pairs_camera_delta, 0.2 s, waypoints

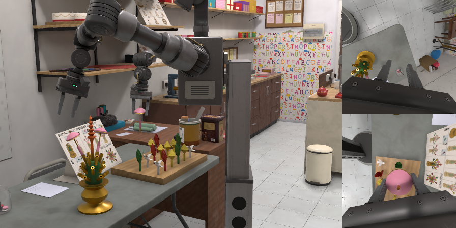R -168 -8 2185, -7 99 7, -97 -9 21, 62. L -391 -6 1505, -28 96 6, -87 -23 -44, 41. Base. Camera 769, -2 -98 -19

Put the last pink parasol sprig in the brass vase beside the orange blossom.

R: position x=+3 y=-27 z=-95 rotation rx=+1.8 ry=-1.0 rz=-0.3 grip=-9 | L: position x=+0 y=+0 z=+0 grip=+1 | base forward=+0 left=+0 turn_left=-0.1
